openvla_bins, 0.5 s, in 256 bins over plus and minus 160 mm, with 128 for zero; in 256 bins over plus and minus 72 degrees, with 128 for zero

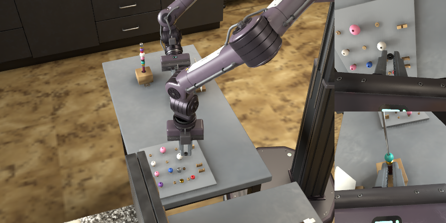R 43 -99 1608, 12 95 -30, -99 11 -4, 9. L 60 127 1361, 5 74 67, 100 -3 -4, 12. Base. Camera 1067, -5 -74 -67

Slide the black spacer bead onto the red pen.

128 128 128 128 128 128 0 122 50 154 126 103 106 0 128 128 128
